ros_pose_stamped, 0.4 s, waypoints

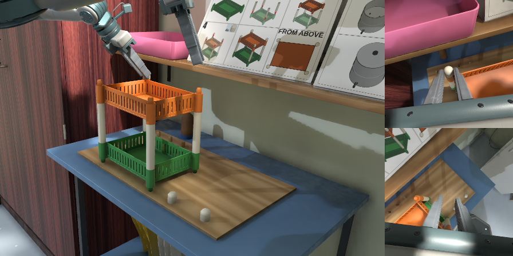R 570 -222 1142, 16 -32 -93, -90 -43 0, 31. L 715 76 1045, 61 -23 -76, -35 -94 0, 24. Base. Camera -187 -693 1275, 80 50 -34, 55 -84 4
right_pose: {position: {x: 0.5696, y: -0.2221, z: 1.1419}, orientation: {x: 0.833, y: -0.523, z: 0.154, w: 0.095}}
right_gripper: {position: 0.0308}
left_pose: {position: {x: 0.7153, y: 0.0760, z: 1.0454}, orientation: {x: 0.924, y: -0.165, z: 0.340, w: 0.062}}
left_gripper: {position: 0.0239}
base: {forward: 0.0000, left: 0.0000, turn_left: 0.000}

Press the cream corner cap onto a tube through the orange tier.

right_pose: {position: {x: 0.5699, y: -0.2226, z: 1.1416}, orientation: {x: 0.833, y: -0.523, z: 0.153, w: 0.095}}
left_pose: {position: {x: 0.7152, y: 0.0769, z: 1.0440}, orientation: {x: 0.925, y: -0.165, z: 0.336, w: 0.061}}
left_gripper: {position: 0.0002}
base: {forward: -0.0001, left: -0.0001, turn_left: 0.000}
